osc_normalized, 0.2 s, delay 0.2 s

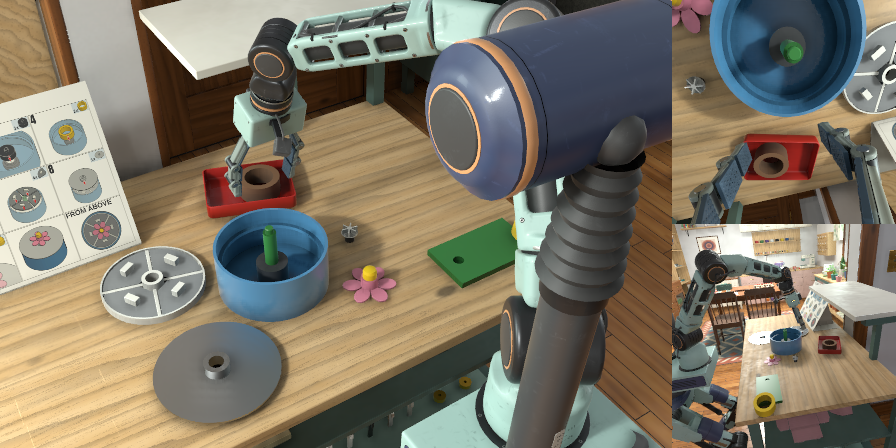R 590 104 156, 29 1 -96, 0 100 1, 88. Camera -370 543 932, 65 -40 -64, -53 -85 -1

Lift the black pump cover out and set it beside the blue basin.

[-0.201, 0.081, 0.001, 0.003, 0.159, 0.000, -0.27]
